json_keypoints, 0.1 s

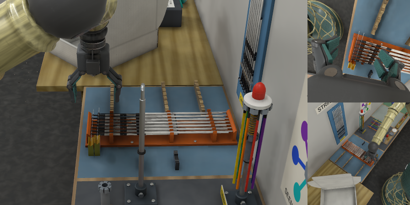R 519 92 103, 1 0 -100, 100 -7 1, 102. Camera 516 -1053 820, 12 83 -54, 99 -12 3
{"arm": {"points": [518.2, 91.4, 223.4, 458.2, 95.6, 103.0, 579.6, 87.5, 103.7]}}

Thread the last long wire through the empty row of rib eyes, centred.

{"arm": {"points": [517.8, 84.5, 226.2, 452.0, 89.1, 106.3, 583.3, 80.1, 106.1]}}
